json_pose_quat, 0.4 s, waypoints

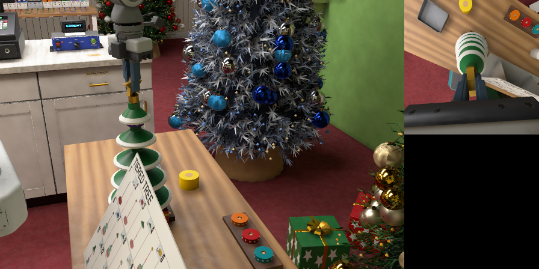R 471 14 1113, 0 0 -100, 29 -96 0, 12. Camera 83 -911 1429, 49 77 -41, 84 -54 0
{"arm": {"position": [0.471, 0.014, 1.113], "rotation": [0.001, -0.989, -0.148, 0.001], "gripper": 0.012}}

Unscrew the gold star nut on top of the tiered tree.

{"arm": {"rotation": [0.000, -0.941, -0.338, 0.001], "gripper": 0.000}}
